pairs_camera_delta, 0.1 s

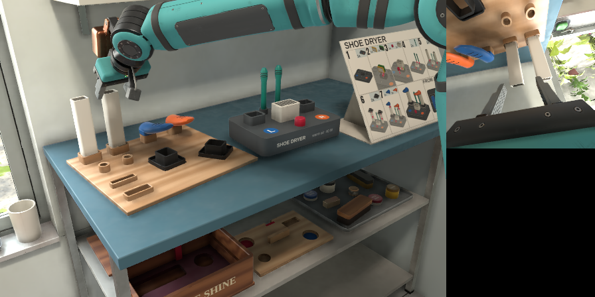R -263 -140 972, -43 38 82, -79 28 -54, 62. Camera 471, -3 -91 -41

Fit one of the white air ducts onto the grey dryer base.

position x=-60 y=+16 z=-4 rotation rx=-1.1 ry=-1.2 rz=-0.9
